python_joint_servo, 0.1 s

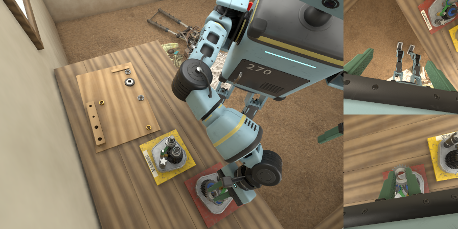R joints 113 10 -102 78 -112 90 112, 600 -82 975, 37 -33 -87, -67 -75 0, 22. L joints 120 40 -67 113 110 -114 79, 395 177 1181, 0 0 -100, 0 -100 0, 110. Torso joints 459. Base. Camera 724 -252 1624, -47 -9 -88, -34 93 9
right.servo_j([1.977, 0.172, -1.785, 1.360, -1.960, 1.569, 1.947])
right.gripper.move(0.022)
left.servo_j([2.092, 0.692, -1.161, 1.964, 1.919, -1.989, 1.378])
left.gripper.move(0.110)
torso.move(0.459)
base.move(0.000, 0.000, 0.000)

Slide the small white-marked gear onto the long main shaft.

right.servo_j([1.954, 0.069, -1.779, 1.283, -1.963, 1.582, 1.973])
right.gripper.move(0.000)
left.servo_j([2.091, 0.691, -1.161, 1.964, 1.918, -1.988, 1.378])
